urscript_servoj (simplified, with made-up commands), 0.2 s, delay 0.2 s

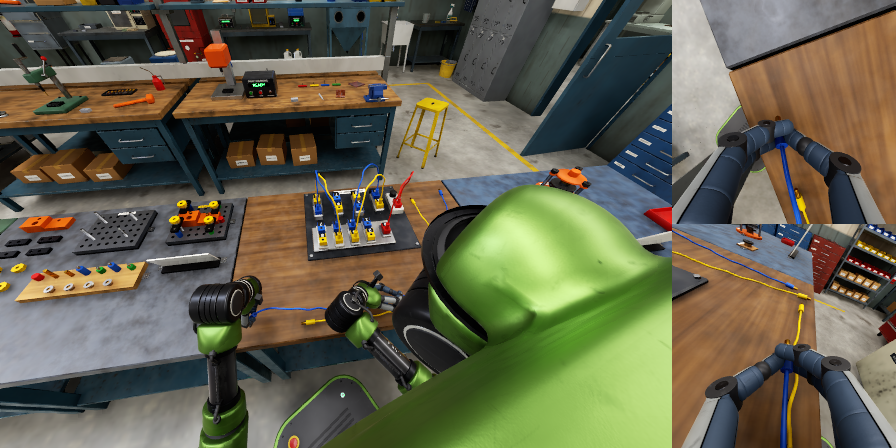R joints -11 -34 137 -54 -92 165, 211 -385 52, -43 -79 -44, -89 27 38, 0, tips 0 -8 144, 12 -1 143, -12 14 148. L joints -34 5 128 5 -96 160, 429 -1 82, 8 14 -99, 59 -80 -6, 0, tips 0 8 145, 12 1 143, -12 -14 147. Torso joints 589. Base. Head -38 48. Camera 93 -49 732, 52 -41 -75, -61 -79 0
right: servoj([-0.1941, -0.5871, 2.3835, -0.9462, -1.6142, 2.8867])
right: rq_move(255)
right: set_thumb([0.000, -0.008, 0.144])
right: set_index([0.012, -0.001, 0.143])
right: set_middle([-0.012, 0.014, 0.148])
left: servoj([-0.5968, 0.0927, 2.2319, 0.0910, -1.6800, 2.7882])
left: rq_move(255)
left: set_thumb([0.000, 0.008, 0.145])
left: set_index([0.012, 0.001, 0.143])
left: set_middle([-0.012, -0.014, 0.147])
set_torso([0.589])
set_base([0.000, 0.000, 0.0000])
set_head([-0.6588, 0.8447])

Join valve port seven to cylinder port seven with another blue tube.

right: servoj([-0.1960, -0.5824, 2.4038, -0.9497, -1.6315, 2.8657])
right: set_thumb([0.000, 0.001, 0.140])
right: set_index([0.012, -0.003, 0.142])
right: set_middle([-0.012, -0.005, 0.140])
left: set_thumb([0.000, -0.001, 0.141])
left: set_index([0.012, 0.004, 0.141])
left: set_middle([-0.012, 0.004, 0.139])
set_base([0.000, 0.000, -0.0003])
set_head([-0.6568, 0.8451])
